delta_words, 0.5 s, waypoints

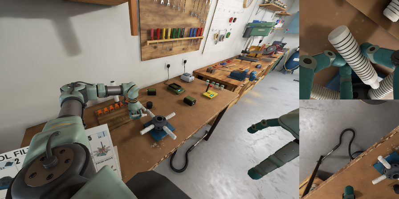R 301 254 109, 0 100 0, -79 0 62, 142, tips 0 -82 147, 71 41 147, -71 41 147. L -102 546 525, 3 100 0, -15 1 99, 17, tips 0 26 146, 4 -11 140, -7 -10 140. Base. Head 38 36. Camera 628, 0 59 81, 100 0 0

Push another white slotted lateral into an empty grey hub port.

R right 0 L right 32 down 15 near 25 tipaway 1 cw 20 open 1t500464478i478521478m523521478 B500500500
